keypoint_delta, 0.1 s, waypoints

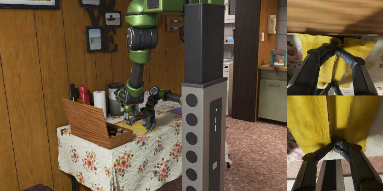R 17 629 1790, 0 100 0, 72 0 69, 0, tips 0 -11 144, 12 2 146, -12 2 145. L -110 628 1919, 0 100 0, 73 0 69, 0, tips 0 7 145, 12 -5 147, -12 -6 147. Base. Camera 647, -1 22 98, 100 3 0

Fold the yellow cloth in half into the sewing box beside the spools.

R500480500497500497503500503t500520490i500484491m500485492 L501480501501500501495500495t500478487i500519490m500519490 B500500500
